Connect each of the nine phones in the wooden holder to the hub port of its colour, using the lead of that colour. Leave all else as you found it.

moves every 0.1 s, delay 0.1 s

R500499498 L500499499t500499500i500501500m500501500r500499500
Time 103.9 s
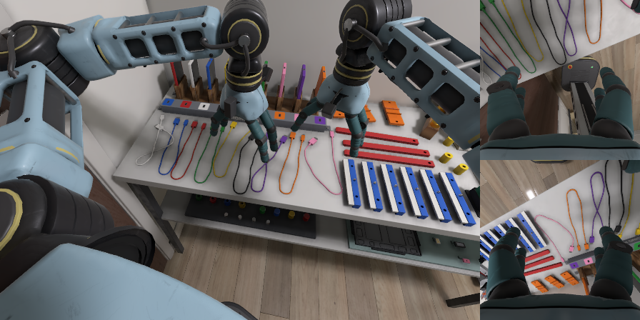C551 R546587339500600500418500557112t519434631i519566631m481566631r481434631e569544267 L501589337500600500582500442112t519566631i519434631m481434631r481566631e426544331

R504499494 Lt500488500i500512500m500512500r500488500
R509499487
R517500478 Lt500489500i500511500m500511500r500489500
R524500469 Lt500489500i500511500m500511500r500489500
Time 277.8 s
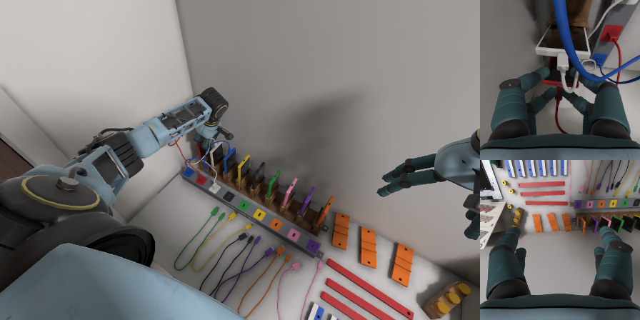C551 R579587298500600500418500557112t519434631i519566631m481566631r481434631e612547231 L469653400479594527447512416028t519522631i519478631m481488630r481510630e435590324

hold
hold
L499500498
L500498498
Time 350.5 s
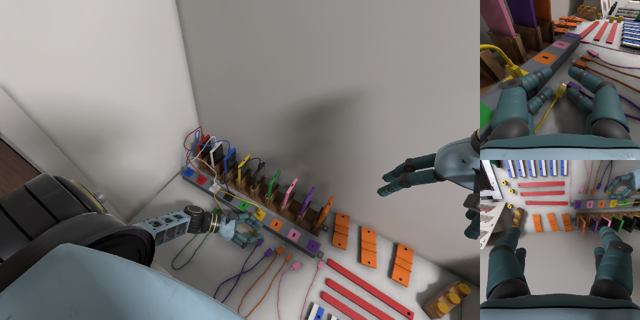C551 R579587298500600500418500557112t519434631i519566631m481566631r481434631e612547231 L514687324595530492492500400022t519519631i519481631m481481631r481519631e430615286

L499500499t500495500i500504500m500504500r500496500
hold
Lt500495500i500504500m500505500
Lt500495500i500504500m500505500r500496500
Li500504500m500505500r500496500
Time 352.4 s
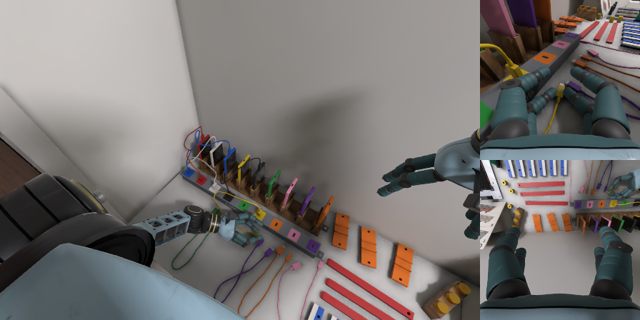C551 R579587298500600500418500557112t519434631i519566631m481566631r481434631e612547231 L514687324595530492492500400028t519522631i519478631m481488630r481513631e430615286

L486499499500512501500
L482497499501516502500
L482489498502518506500
L484481497503517511500
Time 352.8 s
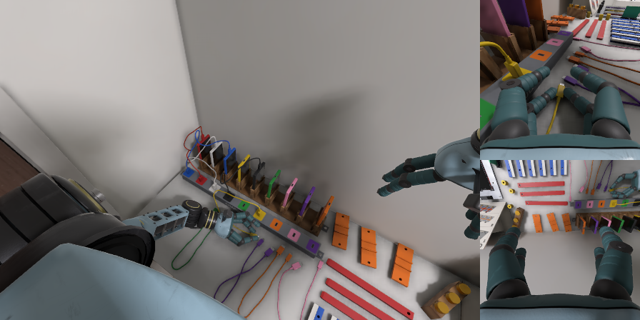C551 R579587298500600500418500557112t519434631i519566631m481566631r481434631e612547231 L509687324592532478477500403028t519523631i519478631m481489630r481513631e429613292

L489476496504514515500e466475519
L493475495505509515500e468473518
L497479496505506512500e476477515
L498484497504503509500e484483511
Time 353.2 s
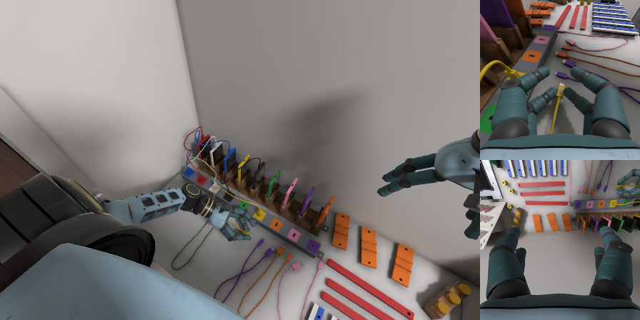C551 R579587298500600500418500557112t519434631i519566631m481566631r481434631e612547230 L505679323581548467462500407028t519523631i519478631m481489630r481513631e418604298

L499491498502502505500e492491507
Le498496503
hold
hold
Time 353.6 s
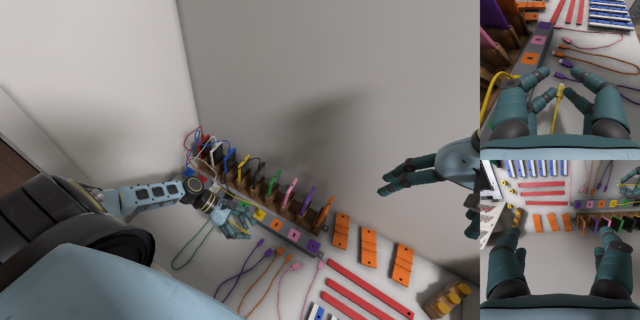C551 R579587298500600500418500557112t519434631i519566631m481566631r481434631e612547230 L504677322577554466460500408028t519523631i519478631m481489630r481513631e416601300

hold
L500490499503500504500
L499480500506501510500
L498466500510501516500
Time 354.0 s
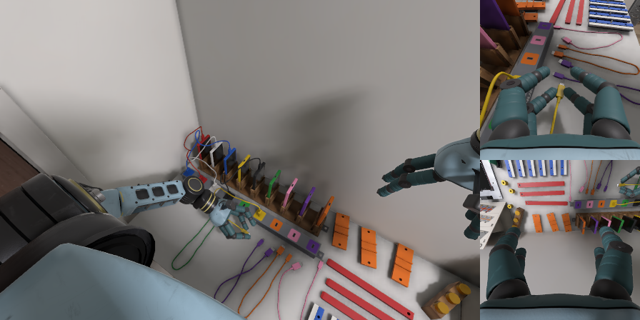C551 R579587298500600500418500557112t519434631i519566631m481566631r481434631e612547230 L504675322575557467460500408028t519523631i519478631m481489630r481513631e413598301

L498456500513502521500
L498447501515502524500
L499443505517501526500
L500441513518500527500
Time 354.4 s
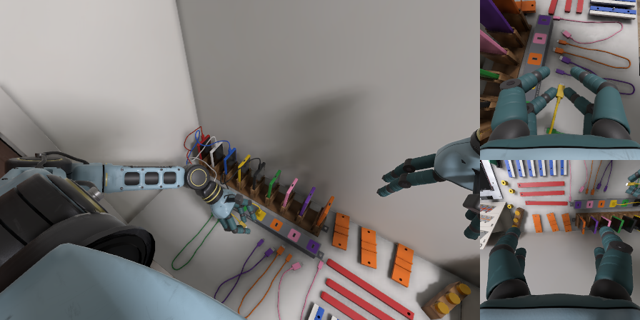C551 R579587298500600500418500557112t519434631i519566631m481566631r481434631e612547230 L503660323557579477457504410028t519523631i519478631m481489630r481513631e408581311

L501441521519499527500
L501443529519498527500
L502446535518498526500
L504452542517498525500
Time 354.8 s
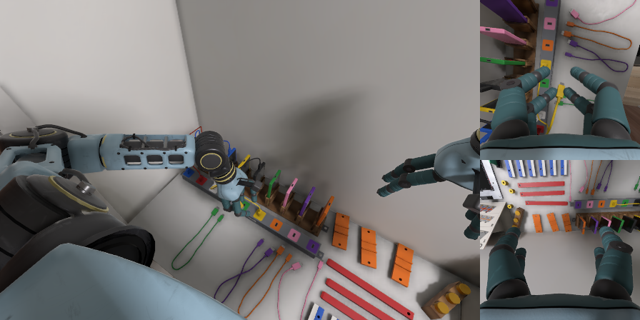C551 R579587298500600500418500557112t519434631i519566631m481566631r481434631e612547231 L503640331528596497455511411028t519523631i519478631m481489630r481513631e414580318

L506459547515498523500
L508470552514497521500
L510482556512498519500
L512497558510498516500
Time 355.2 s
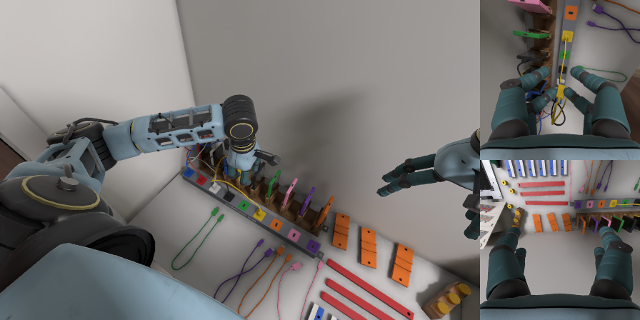C551 R579587298500600500418500557112t519434631i519566631m481566631r481434631e612547230 L504627349502599516455515412028t519523631i519478631m481489630r481513631e431583326

L512510556509499513500
L511527548508499511500
L508540537507499509500
L505546522505500506500
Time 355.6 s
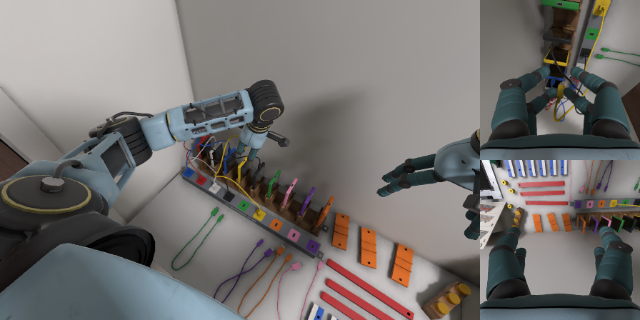C551 R579587298500600500418500557112t519434631i519566631m481566631r481434631e612547230 L508632369486595526454517413028t519523631i519478631m481489630r481513631e445585329

L502544509503500504500
L500536502
L500527499501501501500
L500516498
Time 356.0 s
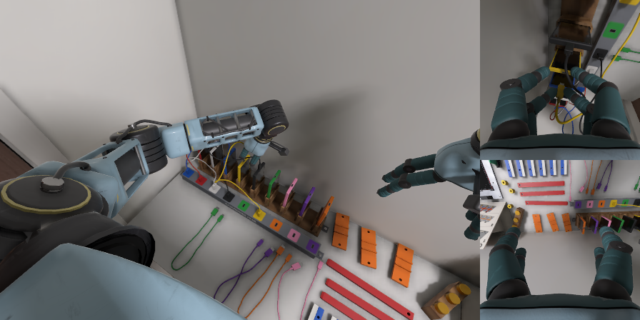C551 R579587298500600500418500557112t519434631i519566631m481566631r481434631e612547230 L509646374481594530454518413028t519523631i519478631m481489630r481513631e449589327

hold
L500501498500500500500
hold
hold
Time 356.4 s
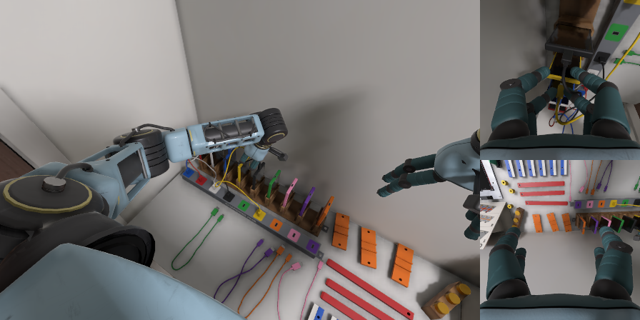C551 R579587298500600500418500557112t519434631i519566631m481566631r481434631e612547230 L509649374481593530453518414028t519523631i519478631m481489630r481513631e449590327

hold
hold
L500500499500499500500
L501502500499495502500
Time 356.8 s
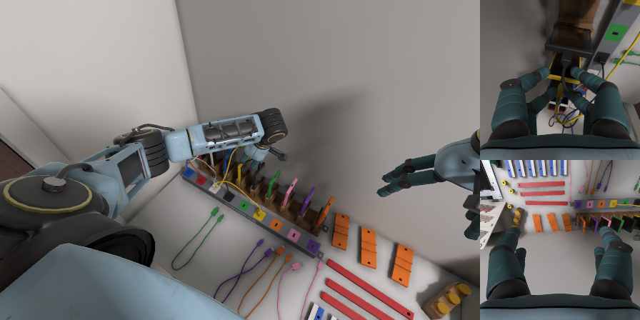C551 R579587298500600500418500557112t519434631i519566631m481566631r481434631e612547230 L509649373481593530453518413028t519523631i519478631m481489630r481513631e449590327

L502503500499491504500
L501504500499492503500
L499504500
hold
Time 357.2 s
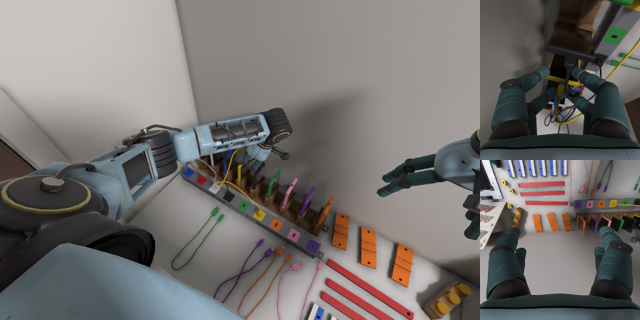C551 R579587298500600500418500557112t519434631i519566631m481566631r481434631e612547230 L509651374475593527460516409028t519523631i519478631m481489630r481513631e453590326

hold
hold
hold
hold
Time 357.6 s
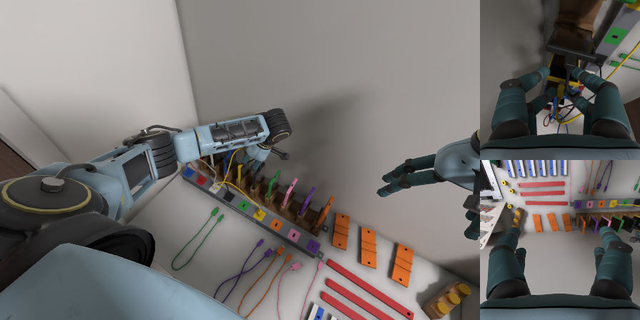C551 R579587298500600500418500557112t519434631i519566631m481566631r481434631e612547230 L509651374475593527461516409028t519523631i519478631m481489630r481513631e453590326

hold
L499501500
L498502501
L498503501
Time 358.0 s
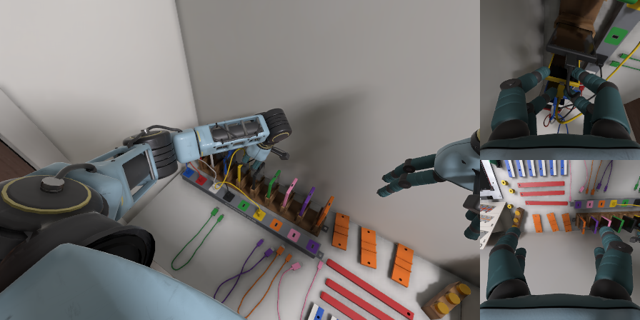C551 R579587298500600500418500557112t519434631i519566631m481566631r481434631e612547230 L509652374475593527461516409028t519523631i519478631m481489630r481513631e453590326

L498502501
L499502500498500501500
L499503500497500502500
L499503499496500502500
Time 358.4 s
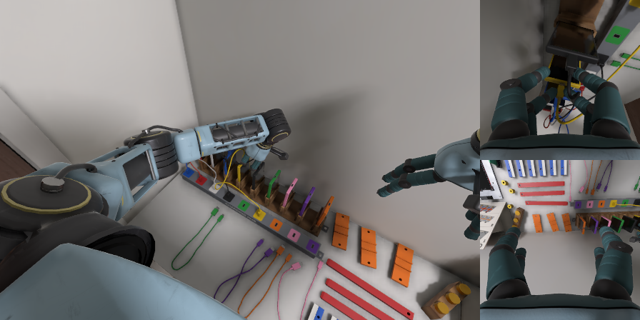C551 R579587298500600500418500557112t519434631i519566631m481566631r481434631e612547230 L508653375474593525460514409028t519523631i519478631m481489630r481513631e455590327

L499503499496500501500
hold
L499502500499500500500
hold
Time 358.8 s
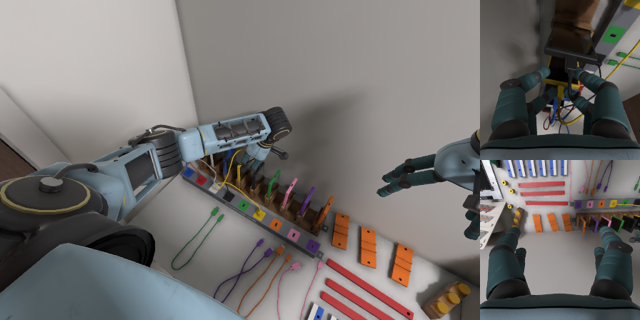C551 R579587298500600500418500557112t519434631i519566631m481566631r481434631e612547230 L508653375473594522460510409028t519523631i519478631m481489630r481513631e456590327

L499501499
hold
hold
L498505500497500501500
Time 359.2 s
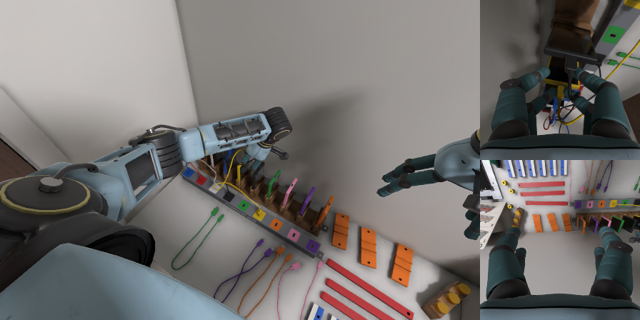C551 R579587298500600500418500557112t519434631i519566631m481566631r481434631e612547230 L508653375473594522460510409028t519523631i519478631m481489630r481513631e456590327

L497508500495500502500
L497510500494500503500
L497510500494500502500
hold
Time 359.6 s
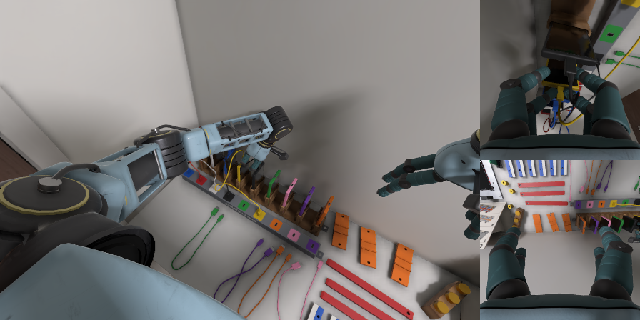C551 R579587298500600500418500557112t519434631i519566631m481566631r481434631e612547231 L508655375470594516460503408028t519523631i519478631m481489630r481513630e460590327

hold
L499502500
L499499500
L500498500
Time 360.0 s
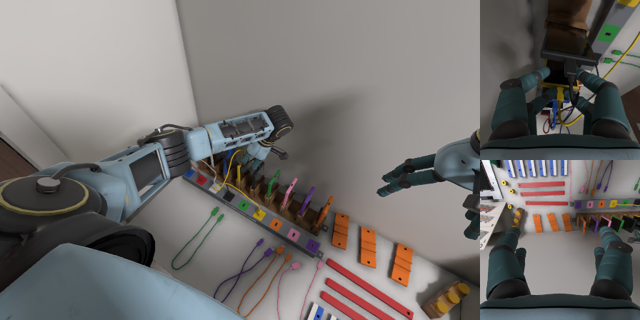C551 R579587298500600500418500557112t519434631i519566631m481566631r481434631e612547231 L508655375469594515460502408028t519523631i519478631m481489630r481513630e461590327

hold
hold
hold
Lm500494500r500506500
